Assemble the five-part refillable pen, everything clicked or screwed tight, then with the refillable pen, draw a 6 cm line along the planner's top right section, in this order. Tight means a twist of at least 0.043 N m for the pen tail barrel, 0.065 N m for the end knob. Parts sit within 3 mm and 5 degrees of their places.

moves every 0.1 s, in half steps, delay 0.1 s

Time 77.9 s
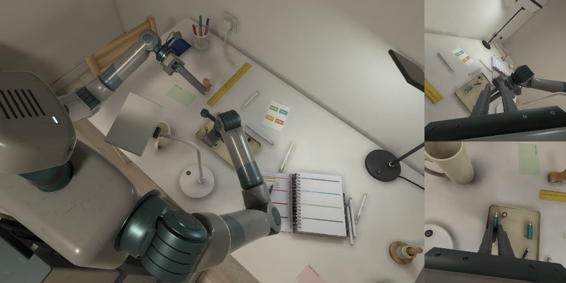C564 R502778385477595520567500575012e543734293 L495726412574537444495420440026e383730399

R526500480
R517502485
R509502492
R502500494500500500514e495504496
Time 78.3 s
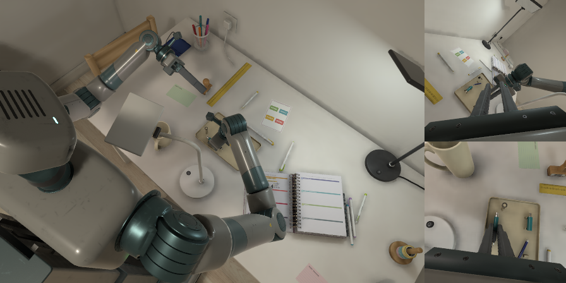C564 R506778382477595520567500575012e546733289 L496726412574537444495420440026e382730399

R500498497501502498510
hold
R500498500
R496498502500500500500
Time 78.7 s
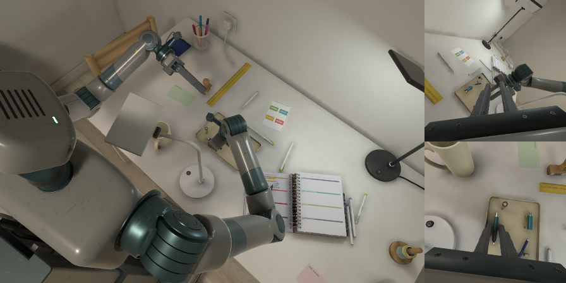C564 R506778381478595521567500574022e545734288 L495726412574537444495420440026e382730399

R491498508
R482496514
R477496520
R475498519
